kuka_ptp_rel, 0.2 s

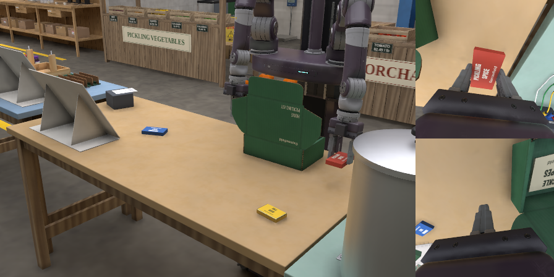R joints -16 13 57 100 -54 1 70, 367 -104 124, 16 3 -99, -1 100 2, 0. L joints 30 53 8 101 22 11 -51, 442 391 101, 15 0 -99, -2 100 0, 54. Torso joints 784. Base. Camera 1668 922 662, -69 -62 -36, -67 74 0

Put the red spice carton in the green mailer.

R: PTP_REL {A1 0.04, A2 0.05, A3 -0.04, A4 0.00, A5 -0.02, A6 -0.02, A7 -0.02}
R: GRIP(0.2)
L: PTP_REL {A1 1.82, A2 -13.27, A3 12.22, A4 6.02, A5 16.11, A6 -4.13, A7 -18.10}
L: GRIP(44.2)
